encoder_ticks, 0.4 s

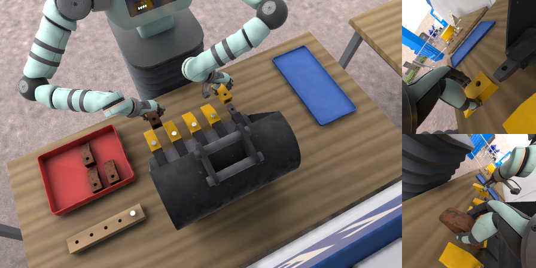R joints 21 55 -35 122 101 -79 -19, 319 -161 114, 0 1 -100, 0 100 1, 33, tips 14 16 105, 20 61 106, 6 61 105. L joints 82 27 -103 108 -143 123 -31, 324 121 90, 0 1 -100, 0 -100 -1, 33, tips 14 -15 105, 18 -61 105, 3 -61 105. Torso joints 344. Base. Camera 895 -206 1051, -41 16 -90, 44 90 -4
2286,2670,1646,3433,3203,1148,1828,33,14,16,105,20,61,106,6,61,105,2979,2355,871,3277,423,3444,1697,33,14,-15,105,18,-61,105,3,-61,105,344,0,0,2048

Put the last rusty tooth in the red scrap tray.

2135,2815,1796,3352,3393,1152,1561,18,15,37,99,19,50,103,5,52,102,2962,2345,862,3250,414,3423,1696,18,15,-37,100,17,-47,102,4,-53,103,343,0,0,2048
